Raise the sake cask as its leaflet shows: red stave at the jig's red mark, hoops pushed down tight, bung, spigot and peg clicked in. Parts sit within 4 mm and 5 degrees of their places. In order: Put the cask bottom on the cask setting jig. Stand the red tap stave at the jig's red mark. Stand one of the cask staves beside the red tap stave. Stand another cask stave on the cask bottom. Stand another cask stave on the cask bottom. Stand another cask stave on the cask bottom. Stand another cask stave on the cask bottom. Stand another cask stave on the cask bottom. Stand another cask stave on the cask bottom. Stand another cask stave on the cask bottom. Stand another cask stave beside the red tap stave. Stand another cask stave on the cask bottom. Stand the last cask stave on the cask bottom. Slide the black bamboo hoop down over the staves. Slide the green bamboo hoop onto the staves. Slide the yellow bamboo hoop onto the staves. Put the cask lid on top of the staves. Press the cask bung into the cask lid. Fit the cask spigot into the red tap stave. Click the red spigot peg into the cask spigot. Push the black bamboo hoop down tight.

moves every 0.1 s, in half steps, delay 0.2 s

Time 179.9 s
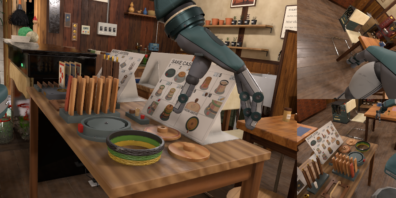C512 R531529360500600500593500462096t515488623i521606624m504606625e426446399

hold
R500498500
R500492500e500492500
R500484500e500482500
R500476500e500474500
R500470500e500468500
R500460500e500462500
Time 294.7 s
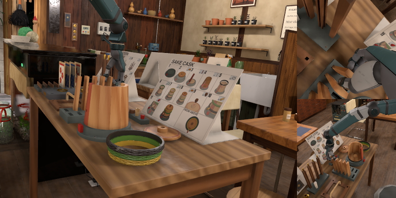C512 R461547541448580469568561541012t516545623i523571599m505574605e431445476

R500500500500498500500
hold
hold
Rt501508497
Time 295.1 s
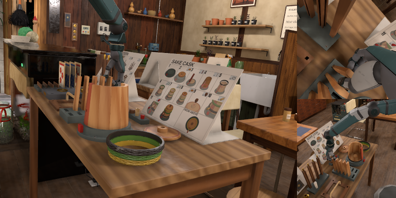C512 R461547541449580468568560541012t516545623i523571599m505574605e431445476

hold
Rt501507497
Rt502507496
Rt502507496
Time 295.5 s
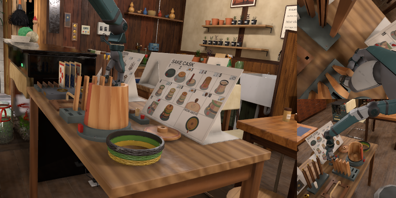C512 R461547541449580468568560542006t517551620i523571599m505574605e431445476

Rt502507496
Rt502507496m500499500
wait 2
R500480500
R501460499500502500500
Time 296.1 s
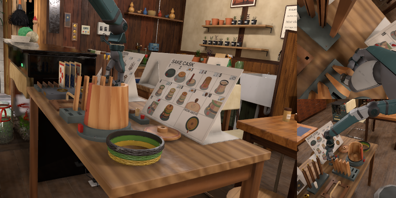C512 R461547541449580468568560542005t518553619i523572599m505574605e431445476

R509442489500514500500
R517434478500528500500
R529444467500546500500
R535464458500560500500
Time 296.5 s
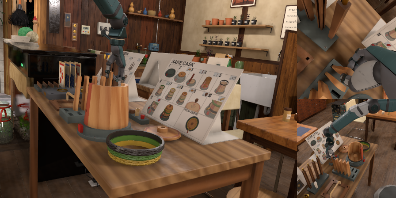C512 R462540541447580471570560539005t519553619i523572599m505574605e431436476

R529482458499566501500
R520492464499568501500
R513498468500568500500
R513500468500568500500
